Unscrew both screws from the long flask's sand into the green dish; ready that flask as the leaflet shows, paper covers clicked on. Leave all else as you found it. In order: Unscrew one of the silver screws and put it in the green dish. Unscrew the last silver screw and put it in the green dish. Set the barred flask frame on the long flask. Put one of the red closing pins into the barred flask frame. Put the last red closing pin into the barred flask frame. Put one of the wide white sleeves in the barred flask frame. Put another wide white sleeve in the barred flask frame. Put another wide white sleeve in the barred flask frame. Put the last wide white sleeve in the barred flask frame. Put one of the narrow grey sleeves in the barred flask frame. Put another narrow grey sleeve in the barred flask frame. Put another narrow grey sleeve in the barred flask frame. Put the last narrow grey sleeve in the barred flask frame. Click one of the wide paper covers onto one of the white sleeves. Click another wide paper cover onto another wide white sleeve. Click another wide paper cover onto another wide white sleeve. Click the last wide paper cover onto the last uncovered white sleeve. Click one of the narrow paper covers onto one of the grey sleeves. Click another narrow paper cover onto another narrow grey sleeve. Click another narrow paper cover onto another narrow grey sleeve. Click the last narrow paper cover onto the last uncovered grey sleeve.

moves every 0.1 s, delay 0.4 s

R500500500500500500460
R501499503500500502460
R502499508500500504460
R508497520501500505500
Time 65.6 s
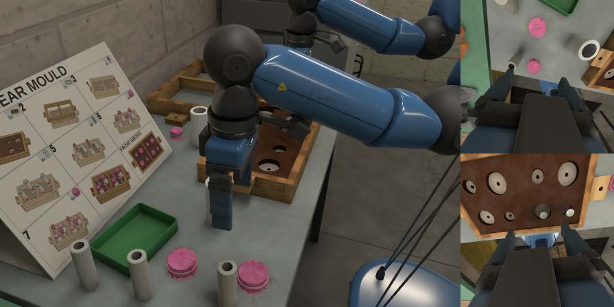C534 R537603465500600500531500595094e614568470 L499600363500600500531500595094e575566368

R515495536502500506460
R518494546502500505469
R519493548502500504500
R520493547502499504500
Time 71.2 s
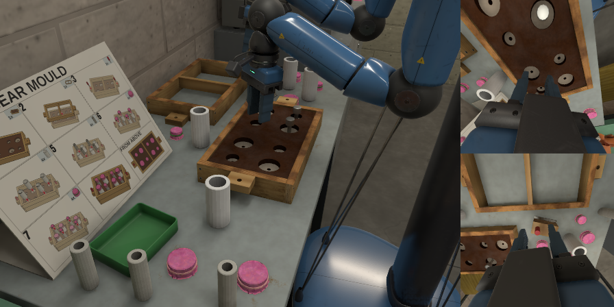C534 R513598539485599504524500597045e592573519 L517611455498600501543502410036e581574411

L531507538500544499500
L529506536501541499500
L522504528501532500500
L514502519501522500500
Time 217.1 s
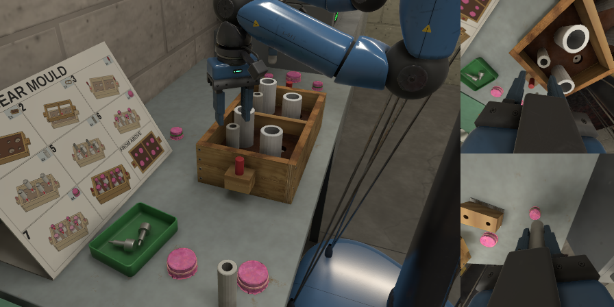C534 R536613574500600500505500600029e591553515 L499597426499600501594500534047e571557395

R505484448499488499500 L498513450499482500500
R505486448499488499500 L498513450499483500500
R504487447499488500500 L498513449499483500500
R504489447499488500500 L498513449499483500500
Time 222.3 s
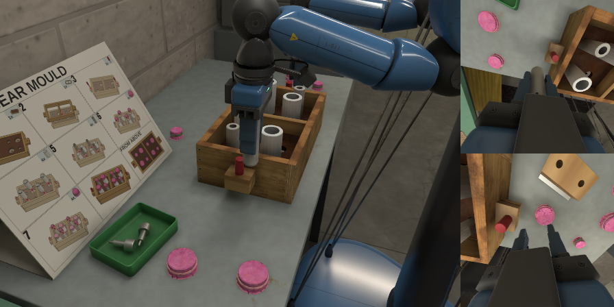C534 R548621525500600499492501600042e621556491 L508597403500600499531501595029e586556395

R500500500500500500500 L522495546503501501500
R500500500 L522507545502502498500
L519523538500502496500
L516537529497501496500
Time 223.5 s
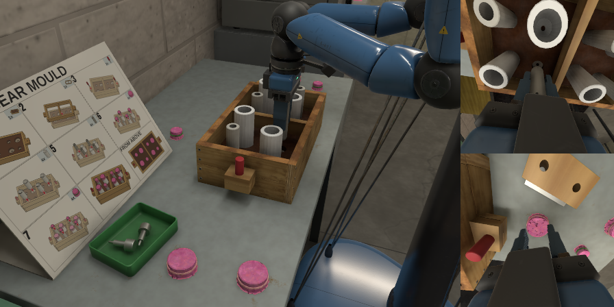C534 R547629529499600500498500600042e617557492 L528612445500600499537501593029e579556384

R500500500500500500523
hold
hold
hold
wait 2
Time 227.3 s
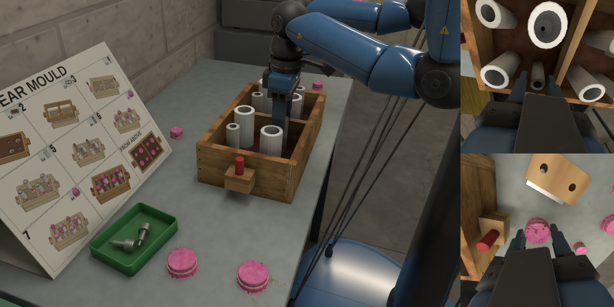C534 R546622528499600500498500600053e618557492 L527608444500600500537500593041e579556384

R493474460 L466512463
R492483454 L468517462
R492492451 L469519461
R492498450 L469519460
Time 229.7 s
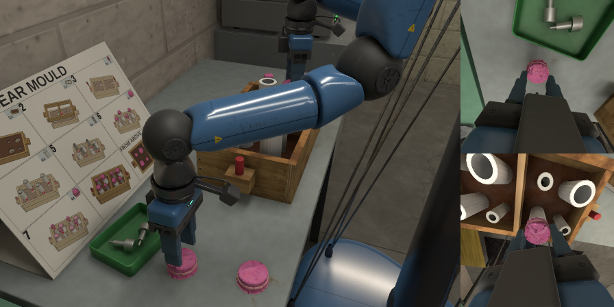C534 R537598470500600500498500600053e610557497 L476629366500600500537500593041e551555390

R501510501
R500512500
R501512500
R500511500
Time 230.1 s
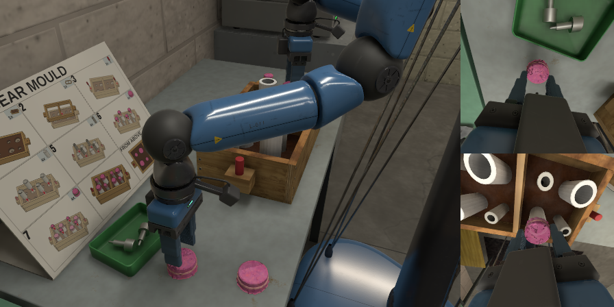C534 R537599470500600500498500600053e611557497 L476629366500600500537500593041e551555390

R500510500
R500506500
hold
hold
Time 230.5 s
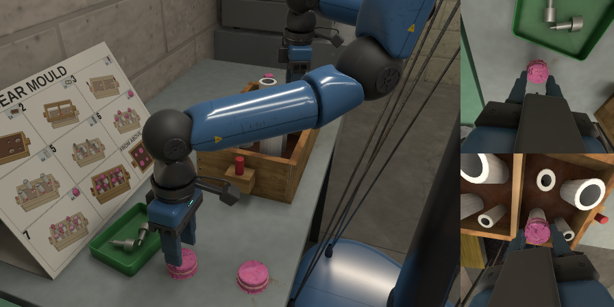C534 R537605470500600500498500600053e612557497 L476629366500600500537500593041e551555390

R500500500500500500512
hold
hold
hold
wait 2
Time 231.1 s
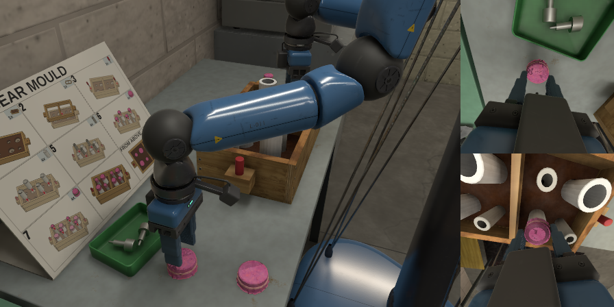C534 R537607470500600500498500600053e612557497 L476629366500600500537500593041e551555390

R500499500
R500495500
R500492500
R500491500
R500492500
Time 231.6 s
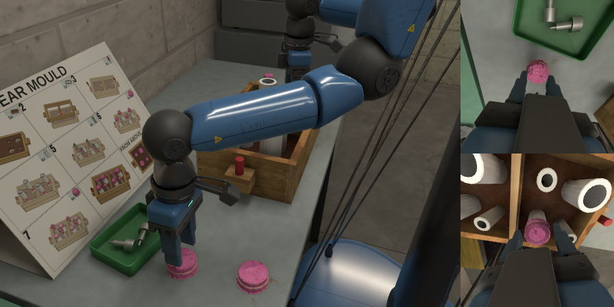C534 R537607470500600500498500600065e612557497 L476629366500600500537500593041e551555390

R500495500
hold
hold
hold
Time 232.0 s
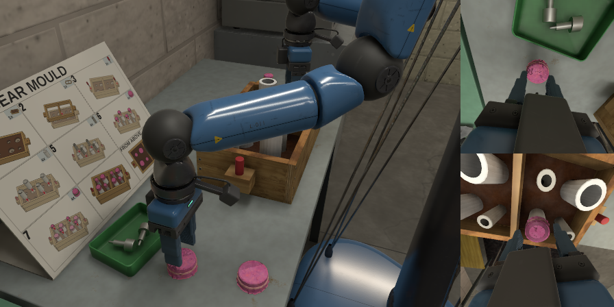C534 R537604470500600500498500600065e612557497 L476629366500600500537500593041e551555390

R501500500500500500466 L500500500500500500524
hold
L500499500
hold
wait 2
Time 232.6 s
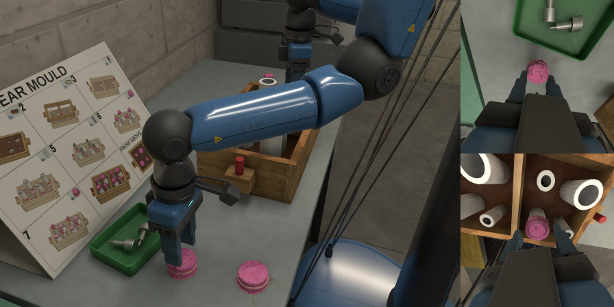C534 R537603470500600500498500600065e612557497 L476629366500600500537500593041e551555390

hold
hold
R500502500 L500503500
R500506500 L500509500
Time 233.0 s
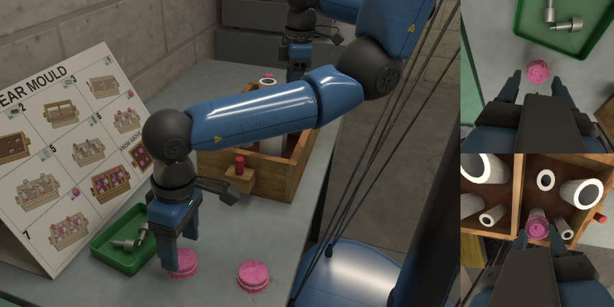C534 R537603470500600500498500600038e612557497 L476629366500600500537500593065e551555390

R500508500 L500513501
R500509500 L500513500
R500511500 L500510500
hold
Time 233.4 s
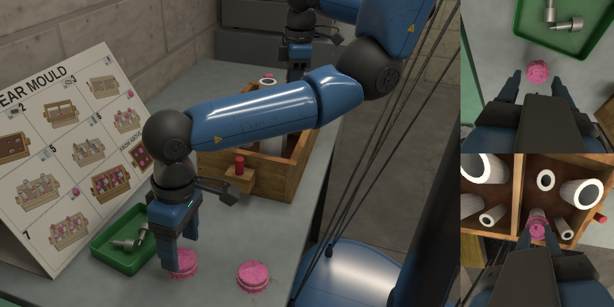C534 R537603470500600500498500600031e612557497 L476630366500600500537500593065e551555390

R500511501
hold
hold
hold
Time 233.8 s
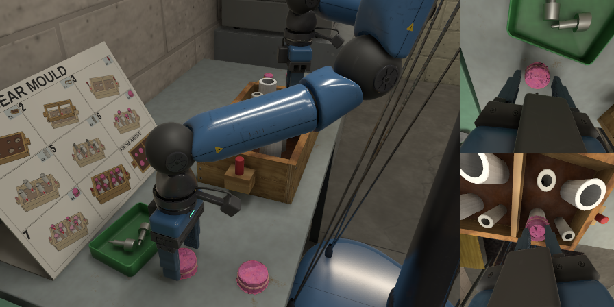C534 R537604470499600500498500600031e612557497 L477635366500600500537500593065e549555390

hold
L498501500
L497501500
hold
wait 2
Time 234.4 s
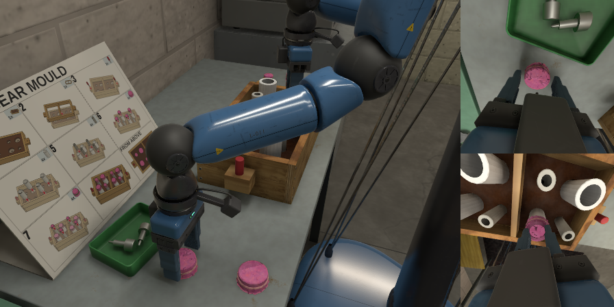C534 R537604470500600500498500600031e612557497 L477635366500600500537500593065e550555390

R500501502500500499534 L499500501500499500488
R501492506500501499500
R503486521500502500500
R507487537500504501500
R509494546500505500500
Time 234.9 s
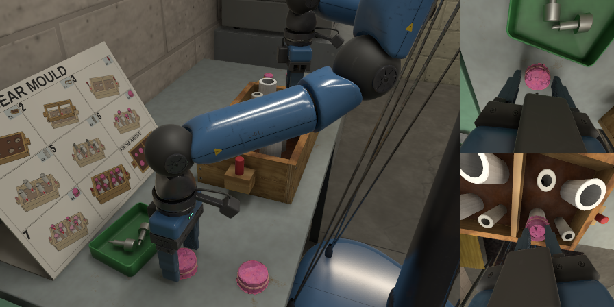C534 R537604470500600500498500600031e611557497 L476635366500600500537500593065e549555390

R510501549500505500500
R509505550500505500500
R508507550501505500500 L500499501
R508509549501505500500 L502492505
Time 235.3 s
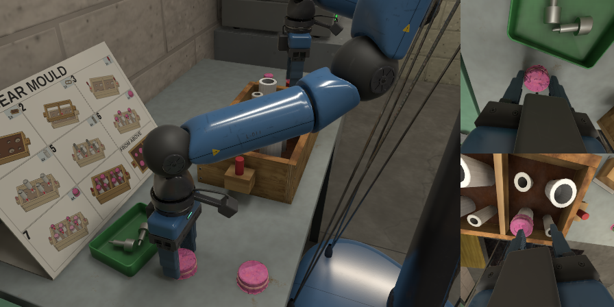C534 R539600481500600499503501600060e615557498 L476636366500600500536500593053e549555390

R508510549501505500500 L504483512
R509511550501505500500 L509475525
R509511550501505500500 L513472537
R509511550501505500500 L515472542
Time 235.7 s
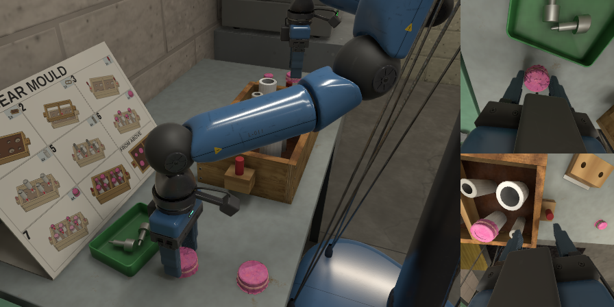C534 R543602504500600499511501599065e621556495 L476635367500600500536500593053e550555390

R508512550501505500500 L516473544
R508513549501505500500 L516474545
R508513549501505500500 L515475546
R507514549501505500500 L515475546
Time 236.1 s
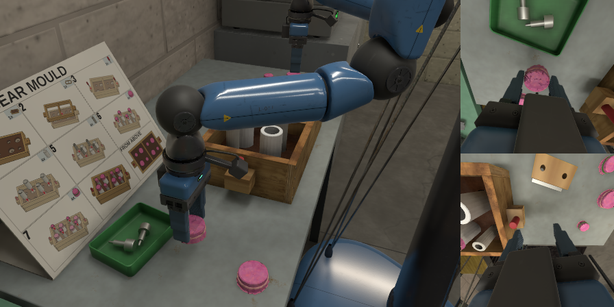C534 R547607525500600499518501598065e620557492 L481623379500600499536501593053e557557394

R508515548501504499500 L516475546
R508516548501504499500 L517476546
R508518548501505500500 L517476546
R507521545501505500500 L516477547
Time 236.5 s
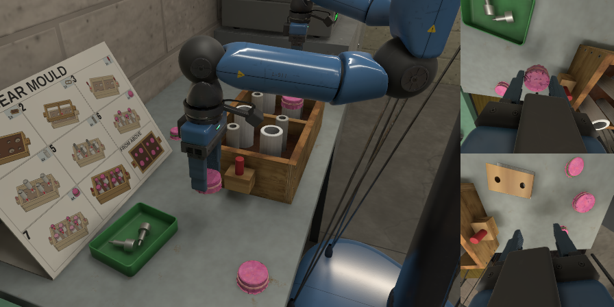C534 R551613547500600498526502597065e612557494 L487612399499600499536501593053e567557396

R506522539501504500500 L516479548501500500500
R504521527501503500500 L516481549502500501500
R502517515501502500500 L516484549503500501500
R500509506 L516491549
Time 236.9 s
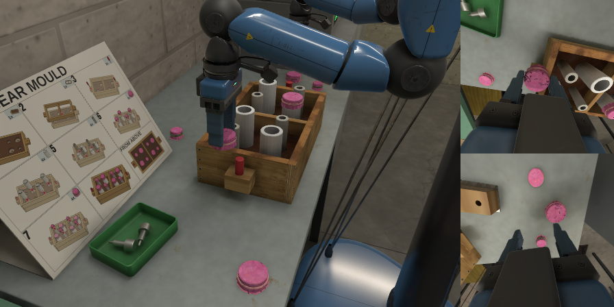C534 R555621568500600499533501594065e604557503 L495601419499600499536501593053e570557396

R500502501 L515500546
L511510531500500498500
L506516515499500498500
L502511506
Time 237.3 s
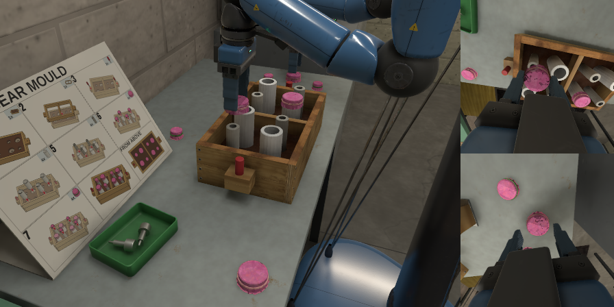C534 R557629578500600499537501593065e599555512 L502593441498600501536500593053e568557397

hold
hold
L500500500
hold
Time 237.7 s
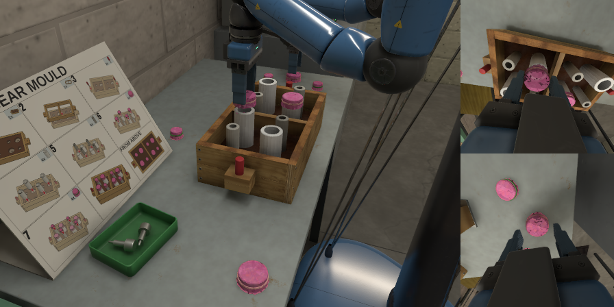C534 R557629578500600500537500593065e599555512 L506597452500600500536500593053e564557400

hold
L501500500
hold
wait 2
L500502500
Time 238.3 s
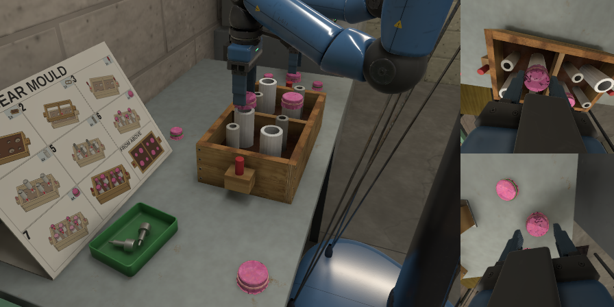C534 R557629578500600500537500593065e599555512 L506598452500600500536500593053e565557400

L499505500500500499500
L499508500
L500511500
L501512500
L501512500
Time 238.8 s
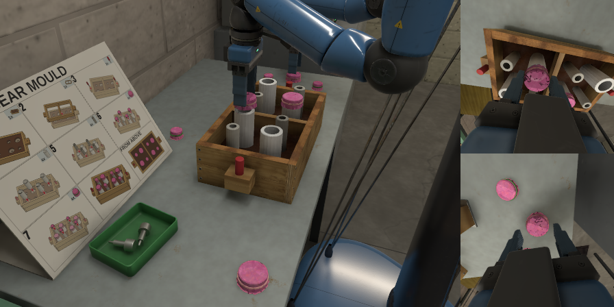C534 R557629578500600500537500593065e599555512 L507599452500600500536500593053e565557400

L500511500
L500510500
L500506500
hold
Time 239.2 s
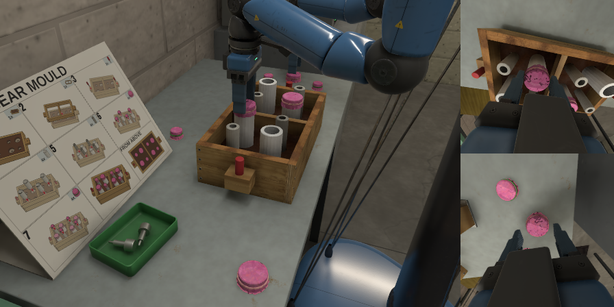C534 R557629578500600500537500593065e599555512 L506603452501600500536500593053e565557400

hold
L500500500500500500512
hold
hold
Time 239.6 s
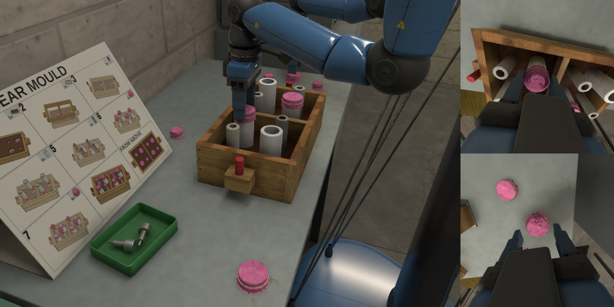C534 R557629578500600500537500593065e599555512 L506607452500600500536500593053e565557399

hold
L500499500
L500495500
L500491500
L500491500
L500492500
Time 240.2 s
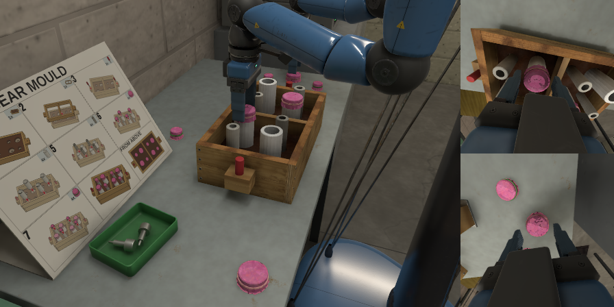C534 R557629578500600500537500593065e599555512 L506607452501600500536500593065e565557399

hold
L500498500
hold
hold
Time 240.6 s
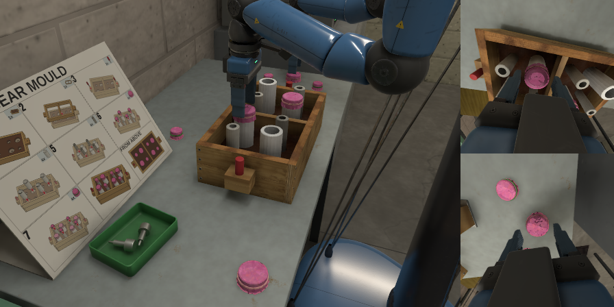C534 R557629578500600500537500593065e599555512 L506604452500600500536500593065e565557400

L500500500500500500466
hold
hold
hold
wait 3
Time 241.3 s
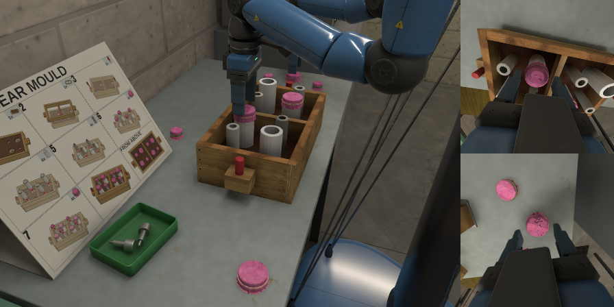C534 R557629578500600500537500593065e599555512 L506603452501600500536500593065e565557400

hold
R500501500
R500507500 L501504499
R499512501 L501507499
